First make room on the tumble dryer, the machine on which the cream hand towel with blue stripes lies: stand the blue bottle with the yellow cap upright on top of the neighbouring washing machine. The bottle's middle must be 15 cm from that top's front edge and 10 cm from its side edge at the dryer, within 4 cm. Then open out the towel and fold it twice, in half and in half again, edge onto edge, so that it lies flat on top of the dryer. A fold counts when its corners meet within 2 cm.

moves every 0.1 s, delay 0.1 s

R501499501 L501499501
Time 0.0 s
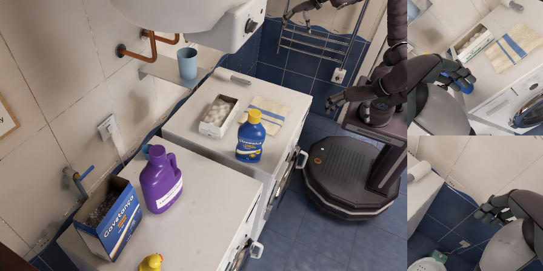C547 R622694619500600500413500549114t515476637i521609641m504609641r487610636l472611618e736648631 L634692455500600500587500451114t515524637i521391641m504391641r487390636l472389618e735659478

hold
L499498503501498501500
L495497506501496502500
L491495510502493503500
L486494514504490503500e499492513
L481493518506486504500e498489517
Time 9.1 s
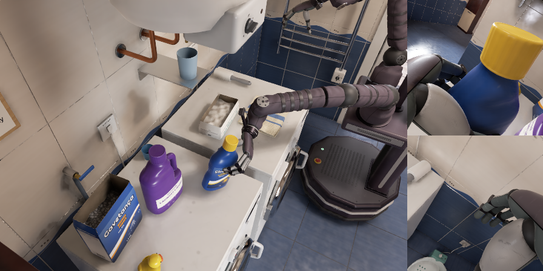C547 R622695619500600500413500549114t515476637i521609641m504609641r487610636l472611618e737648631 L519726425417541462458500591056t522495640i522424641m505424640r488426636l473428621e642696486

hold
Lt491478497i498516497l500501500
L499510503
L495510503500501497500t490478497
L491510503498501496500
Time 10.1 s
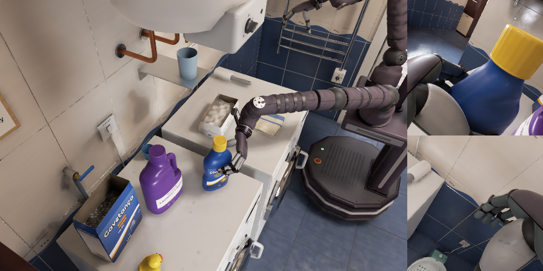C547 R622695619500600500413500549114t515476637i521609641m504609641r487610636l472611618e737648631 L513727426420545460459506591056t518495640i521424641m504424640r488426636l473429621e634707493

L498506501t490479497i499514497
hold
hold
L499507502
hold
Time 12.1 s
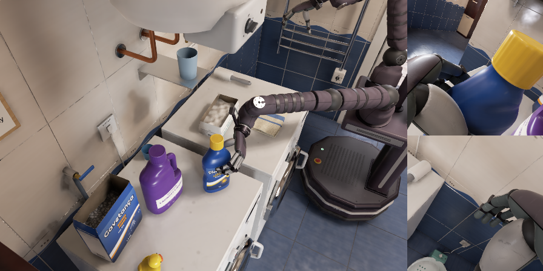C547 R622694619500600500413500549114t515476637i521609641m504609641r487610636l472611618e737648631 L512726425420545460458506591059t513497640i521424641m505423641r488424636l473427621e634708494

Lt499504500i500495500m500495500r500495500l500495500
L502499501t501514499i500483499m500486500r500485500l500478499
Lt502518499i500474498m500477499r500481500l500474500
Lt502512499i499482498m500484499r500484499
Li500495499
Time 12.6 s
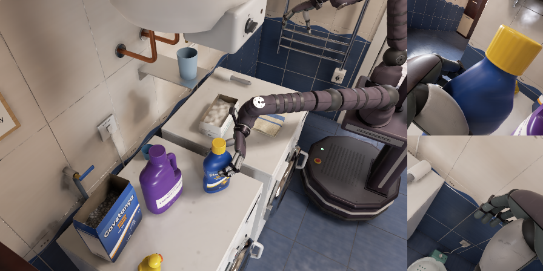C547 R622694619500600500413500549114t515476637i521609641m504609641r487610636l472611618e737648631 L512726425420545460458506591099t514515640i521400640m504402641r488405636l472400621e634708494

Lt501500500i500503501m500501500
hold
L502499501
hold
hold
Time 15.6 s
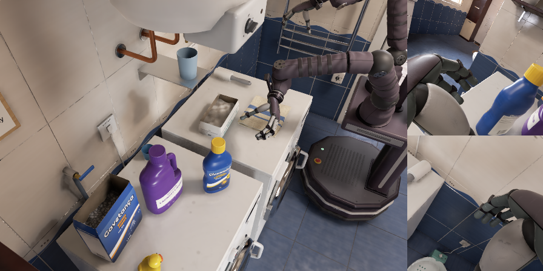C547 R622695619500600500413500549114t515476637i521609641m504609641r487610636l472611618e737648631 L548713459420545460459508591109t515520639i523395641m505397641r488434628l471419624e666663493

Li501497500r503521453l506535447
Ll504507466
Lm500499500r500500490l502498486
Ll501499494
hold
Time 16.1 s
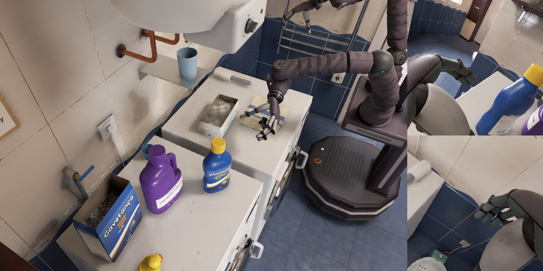C547 R622695619500600500413500549114t515476637i521609641m504609641r487610636l472611618e737648631 L548713459420545460459508591114t515524637i524391641m507391641r491468571l478469565e666663493

hold
hold
hold
hold
Ri501500500r500488501l500497502
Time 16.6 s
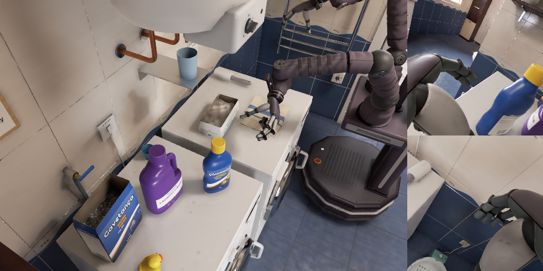C547 R622695619500600500413500549114t515476637i521609641m504609641r487610636l472611618e737648631 L548713459420545460459508591114t515524637i524391641m507391641r491468570l478469563e666663493

Ri502500500m501500500r501451491l498472508
Ri502500500m502500500r502430464l501433494
Rm502500500r503444438l505427459
Rr502475454l506460441
Rl504491459
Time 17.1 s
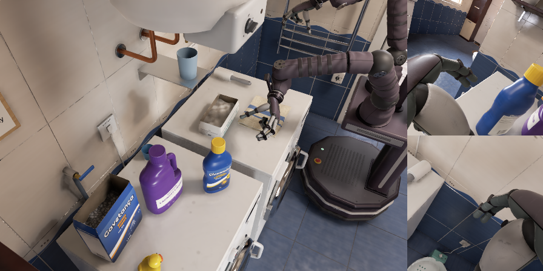C547 R622695619500600500413500549114t515475637i523609641m506609641r490533585l475531593e737648631 L548713459420545460459508591114t515524637i524391641m506391641r491468570l478469563e666663493

Rr501500492l502502483
Rr500501493l501501494
hold
hold
hold
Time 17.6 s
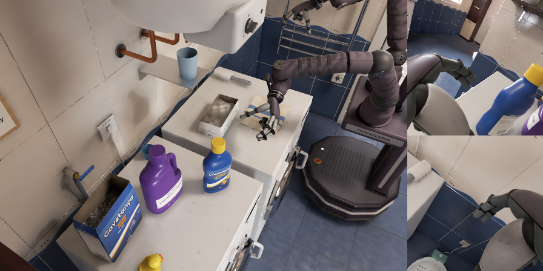C547 R622695619500600500413500549114t515475637i523609641m506609641r491532570l478532563e737648631 L548713459420545460459508591114t515524637i524391641m506391641r491468570l478469563e666663493

hold
hold
hold
hold
hold
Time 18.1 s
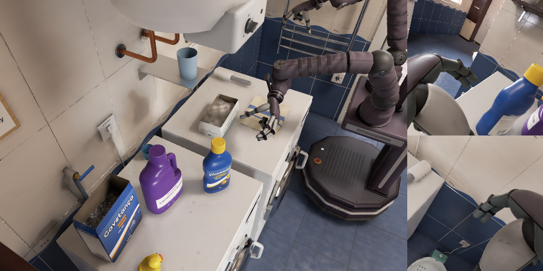C547 R622695619500600500413500549114t515475637i523609641m506609641r491532570l478532563e737648631 L548713459420545460459508591114t515524637i524391641m506391641r491468570l478469563e666663493

hold
hold
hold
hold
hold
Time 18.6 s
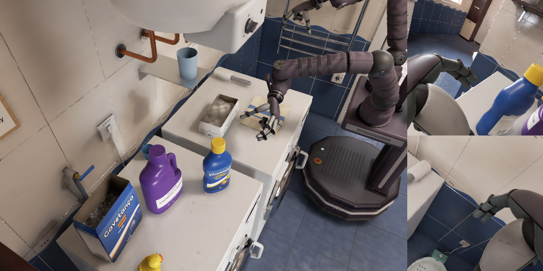C547 R622695619500600500413500549114t515475637i523609641m506609641r491532570l478532563e737648631 L548713459420545460459508591114t515524637i524391641m506391641r491468570l478469563e666663493

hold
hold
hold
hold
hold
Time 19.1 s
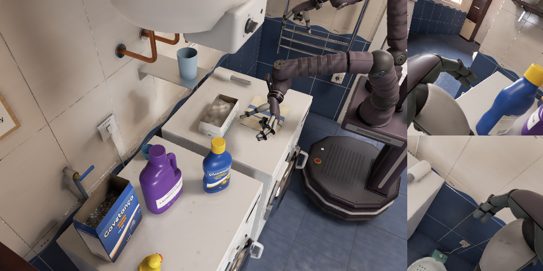C547 R622695619500600500413500549114t515475637i523609641m506609641r491532570l478532563e737648631 L548713459420545460459508591114t515524637i524391641m506391641r491468570l478469563e666663493

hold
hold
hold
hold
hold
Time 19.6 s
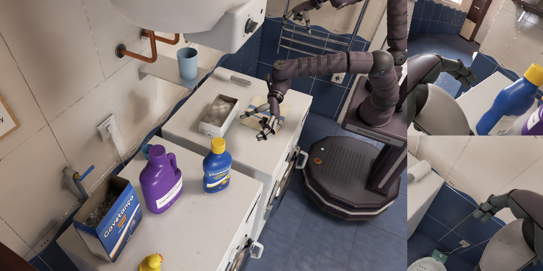C547 R622695619500600500413500549114t515475637i523609641m506609641r491532570l478532563e737648631 L548713459420545460459508591114t515524637i524391641m506391641r491468570l478469563e666663493

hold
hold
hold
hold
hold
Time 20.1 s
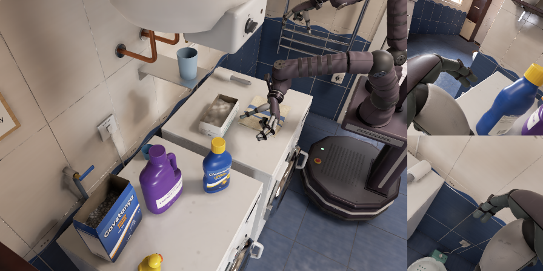C547 R622695619500600500413500549114t515475637i523609641m506609641r491532570l478532563e737648631 L548713459420545460459508591114t515524637i524391641m506391641r491468570l478469563e666663493

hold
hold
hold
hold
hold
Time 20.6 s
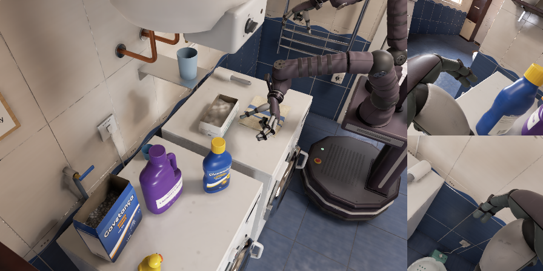C547 R622695619500600500413500549114t515475637i523609641m506609641r491532570l478532563e737648631 L548713459420545460459508591114t515524637i524391641m506391641r491468570l478469563e666663493

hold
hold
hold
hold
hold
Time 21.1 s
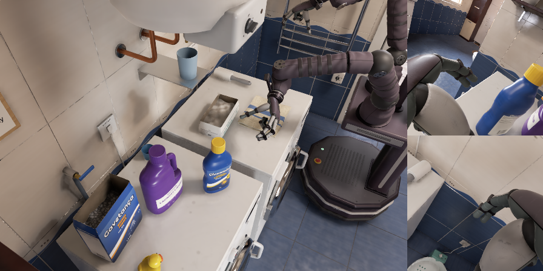C547 R622695619500600500413500549114t515475637i523609641m506609641r491532570l478532563e737648631 L548713459420545460459508591114t515524637i524391641m506391641r491468570l478469563e666663493

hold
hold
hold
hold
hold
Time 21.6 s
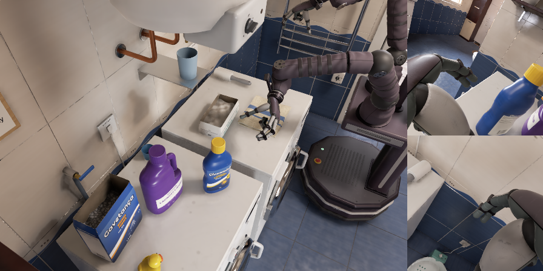C547 R622695619500600500413500549114t515475637i523609641m506609641r491532570l478532563e737648631 L548713459420545460459508591114t515524637i524391641m506391641r491468570l478469563e666663493

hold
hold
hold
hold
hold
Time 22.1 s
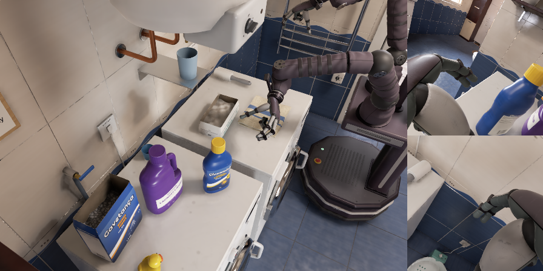C547 R622695619500600500413500549114t515475637i523609641m506609641r491532570l478532563e737648631 L548713459420545460459508591114t515524637i524391641m506391641r491468570l478469563e666663493

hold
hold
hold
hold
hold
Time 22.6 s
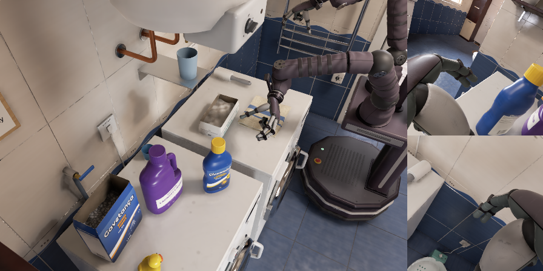C547 R622695619500600500413500549114t515475637i523609641m506609641r491532570l478532563e737648631 L548713459420545460459508591114t515524637i524391641m506391641r491468570l478469563e666663493

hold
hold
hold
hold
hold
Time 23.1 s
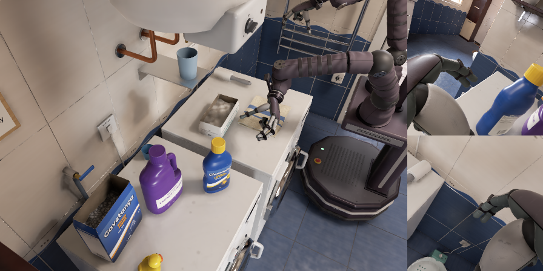C547 R622695619500600500413500549114t515475637i523609641m506609641r491532570l478532563e737648631 L548713459420545460459508591114t515524637i524391641m506391641r491468570l478469563e666663493

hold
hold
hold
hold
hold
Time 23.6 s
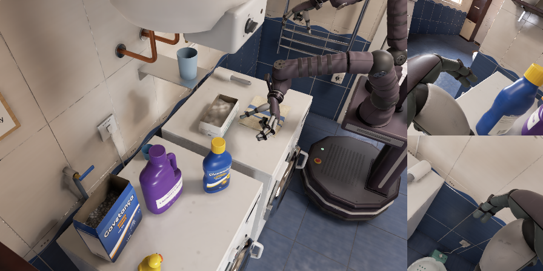C547 R622695619500600500413500549114t515475637i523609641m506609641r491532570l478532563e737648631 L548713459420545460459508591114t515524637i524391641m506391641r491468570l478469563e666663493

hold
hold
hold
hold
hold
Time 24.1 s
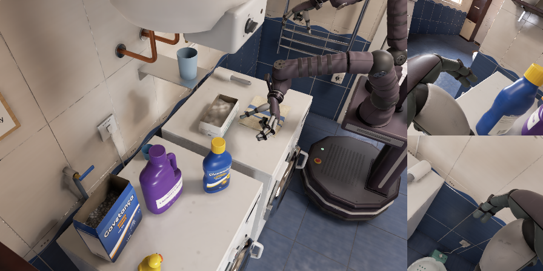C547 R622695619500600500413500549114t515475637i523609641m506609641r491532570l478532563e737648631 L548713459420545460459508591114t515524637i524391641m507391641r491468570l478469563e666663493

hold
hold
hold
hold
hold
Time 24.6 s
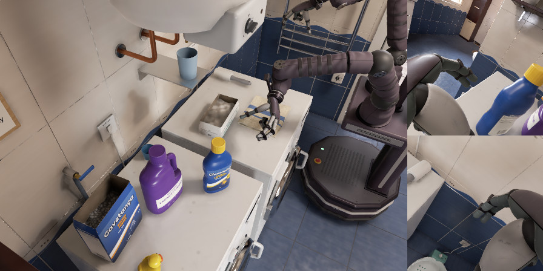C547 R622695619500600500413500549114t515475637i523609641m506609641r491532570l478532563e737648631 L548713459420545460459508591114t515524637i524391641m506391641r491468570l478469563e666663493

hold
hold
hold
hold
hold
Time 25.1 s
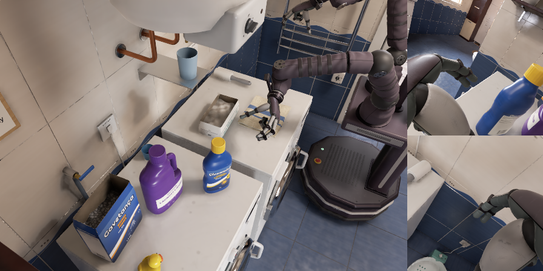C547 R622695619500600500413500549114t515475637i523609641m506609641r491532570l478532563e737648631 L548713459420545460459508591114t515524637i524391641m506391641r491468570l478469563e666663493

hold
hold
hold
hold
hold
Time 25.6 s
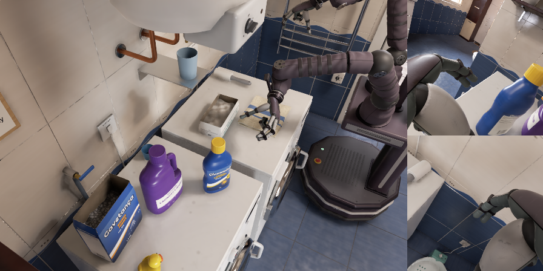C547 R622695619500600500413500549114t515475637i523609641m506609641r491532570l478532563e737648631 L548713459420545460459508591114t515524637i524391641m506391641r491468570l478469563e666663493

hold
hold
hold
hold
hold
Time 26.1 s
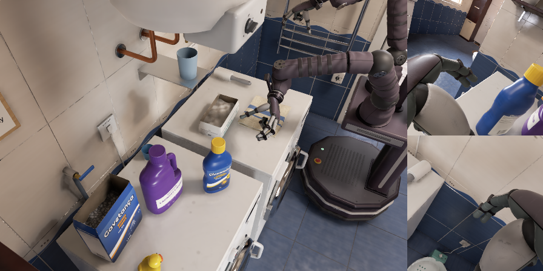C547 R622695619500600500413500549114t515475637i523609641m506609641r491532570l478532563e737648631 L548713459420545460459508591114t515524637i524391641m506391641r491468570l478469563e666663493

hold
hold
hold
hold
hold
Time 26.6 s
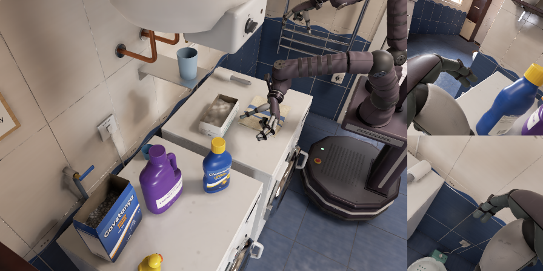C547 R622695619500600500413500549114t515475637i523609641m506609641r491532570l478532563e737648631 L548713459420545460459508591114t515524637i524391641m506391641r491468570l478469563e666663493

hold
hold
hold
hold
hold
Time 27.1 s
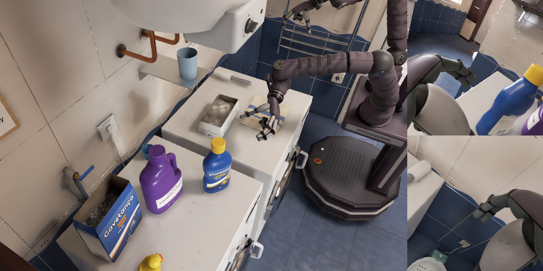C547 R622695619500600500413500549114t515475637i523609641m506609641r491532570l478532563e737648631 L548713459420545460459508591114t515524637i524391641m506391641r491468570l478469563e666663493

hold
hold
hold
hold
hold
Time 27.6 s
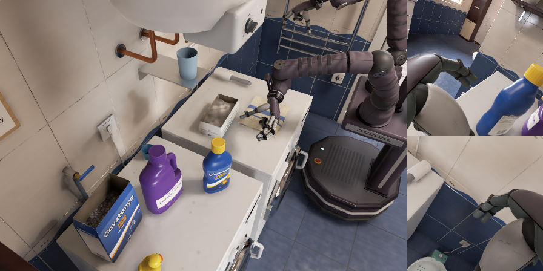C547 R622695619500600500413500549114t515475637i523609641m506609641r491532570l478532563e737648631 L548713459420545460459508591114t515524637i524391641m506391641r491468570l478469563e666663493

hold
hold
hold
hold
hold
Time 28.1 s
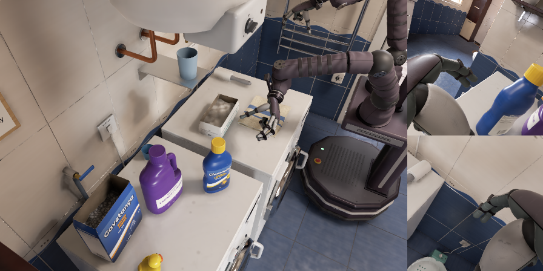C547 R622695619500600500413500549114t515475637i523609641m506609641r491532570l478532563e737648631 L548713459420545460459508591114t515524637i524391641m506391641r491468570l478469563e666663493

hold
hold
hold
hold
R502498500 L501497500
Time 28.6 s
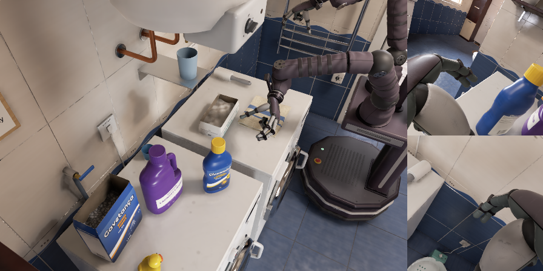C547 R622695619500600500413500549114t515475637i523609641m506609641r491532570l478532563e737648631 L548713459420545460459508591114t515524637i524391641m506391641r491468570l478469563e666663493

R502494500e499495500 L501493500e499496498
R501486500e499487500 L501485501e499488498
R501476501e499479500 L502476501e499479499
R501469501e499474499 L502468501e500474500
R502466501e499473499 L502466501e501472501
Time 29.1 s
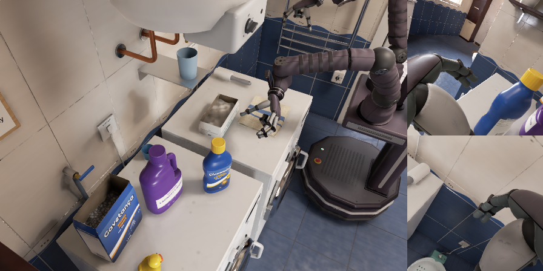C547 R622688619500600500413500549114t515475637i523609641m506609641r491532570l478532563e737642631 L548706459420545460459508591114t515524637i524391641m506391641r491468570l478469563e666657493

R502469500e499473499 L501468500e500473500
R502471500e499474500 L501471500e499474500
R501473500e499474500 L501472500e499474500
R501473500e499474500 L502472501e499474500
R501473501e499474500 L502473501e499474500
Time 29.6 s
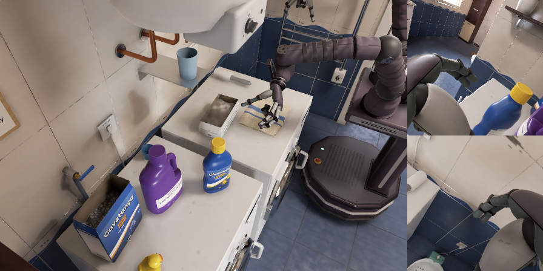C547 R622677619500600500413500549114t515475637i523609641m506609641r491532570l478532563e737633631 L548695459420545460459508591114t515524637i524391641m506391641r491468570l478469563e666648493

R502476501e500474500 L502476501e498475499
R502483501e500477501 L502483500e497479499
hold
hold
hold
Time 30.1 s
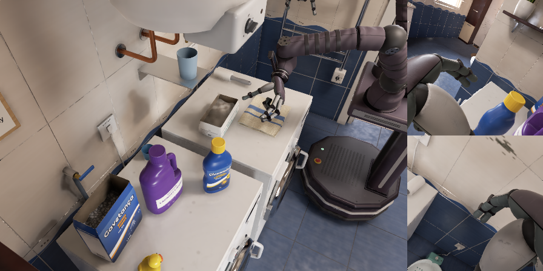C547 R622670619500600500413500549114t515475637i523609641m506609641r491532570l478532563e737623631 L548688459420546460459508591114t515524637i524391641m506391641r491468570l478469563e666638493

hold
hold
hold
hold
hold
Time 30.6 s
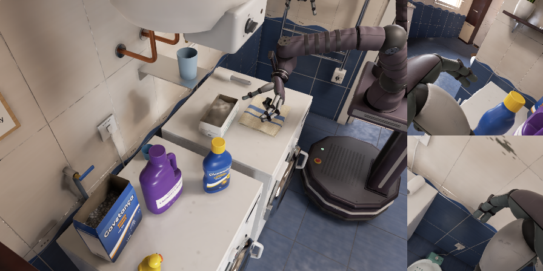C547 R622670619500600500413500549114t515475637i523609641m506609641r491532570l478532563e737623631 L548688459420545460459508591114t515524637i524391641m506391641r491468570l478469563e666638493

hold
L501498501
L499498501499502499500
L496498503497505498500
L491498505495509496500
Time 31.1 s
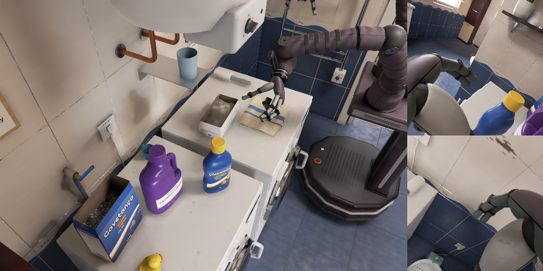C547 R622670619500600500413500549114t515475637i523609641m506609641r491532570l478532563e737623631 L547688460420546461460508591114t515524637i524391641m506391641r491468570l478469563e666638493

L485498507492513493500
L480498511489518491500
L475498515485523488500
L473498520481528486500e500502495
L472500525477532484500e501503494
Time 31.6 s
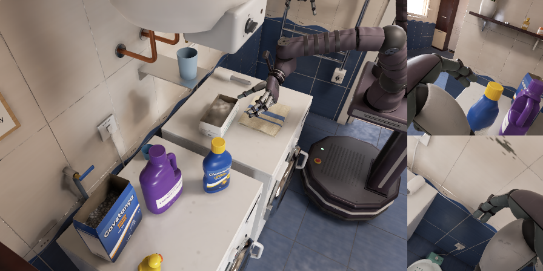C547 R622670619500600500413500549114t515475637i523609641m506609641r491532570l478532563e737623631 L539688464418551473484526595114t515524637i524391641m506391641r491468570l478469563e665639493

L472502530472536482500e501503494
L473505535467539481500e500503495
L477507537464541481500e500502495
L481510538465541484500e500502495
L486512534470540487500e500503495
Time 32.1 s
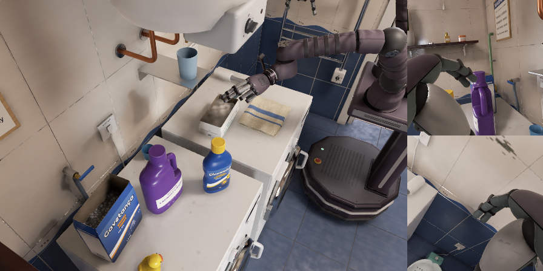C547 R622669619500600500413500549114t515475637i523609641m506609641r491532570l478532563e737623631 L527690478425565490542559569114t515524637i524391641m506391641r491468570l478469563e666640491

L492514531477538489500e500504494
L498517527481537489500
L505520524483536489500
L512524521484536487500
L520528518484535486500
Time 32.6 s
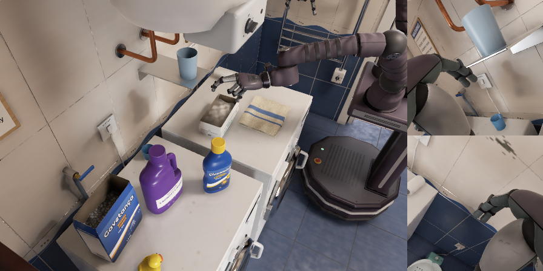C547 R622669619500600500413500549114t515475637i523609641m506609641r491532570l478532563e737623631 L526700492438578507578562508114t515524637i524391641m506391641r491468570l478469563e666641488

L527530513484534485500
L534532508484533484500
L538532503485532483500
L542531498486530483500
L545529493487527483500
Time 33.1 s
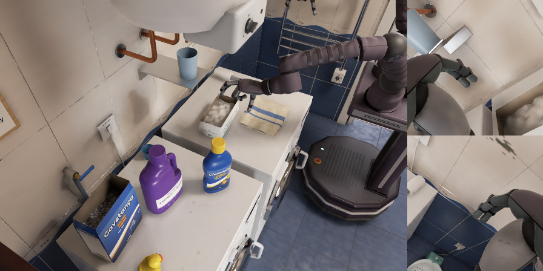C547 R622669619500600500413500549114t515475637i523609641m506609641r491532570l478532563e737623631 L538712496459591512582542461114t515524637i524391641m506391641r491468570l478469563e666642487

L546526489488525483500
L545522487490523483500
L543518485491520484500
L539515485492517485500
L535511485493515487500
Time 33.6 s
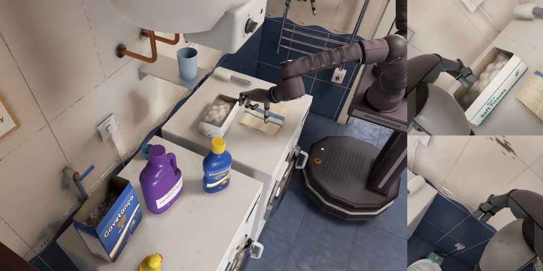C547 R622669619500600500413500549114t515475637i523609641m506609641r491532570l478532563e737623631 L557723491485599506570515430114t515524637i524391641m506391641r491468570l478469563e666643485

L530508487495512489500
L524505490496509492500
L517503493497506494500
L511501496498504496500
hold
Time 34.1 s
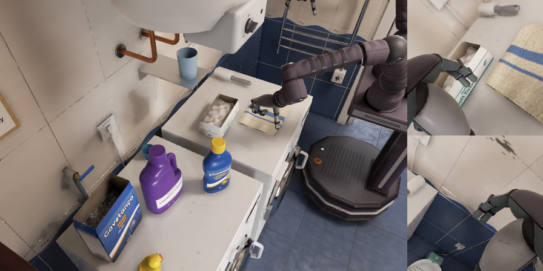C547 R622669619500600500413500549114t515475637i523609641m506609641r491532570l478532563e737623631 L569727486499600500559501419114t515524637i524391641m506391641r491468570l478469563e666643484

hold
hold
hold
hold
hold
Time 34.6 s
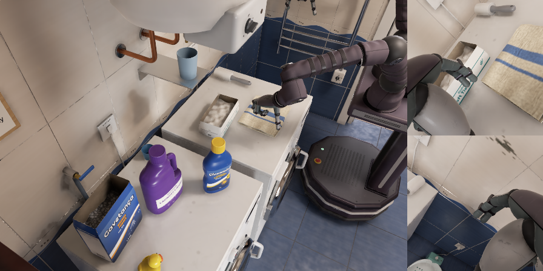C547 R622669619500600500413500549114t515475637i523609641m506609641r491532570l478532563e737623631 L569727486500600500558500419114t515524637i524391641m506391641r491468570l478469563e665644484

hold
hold
hold
hold
hold
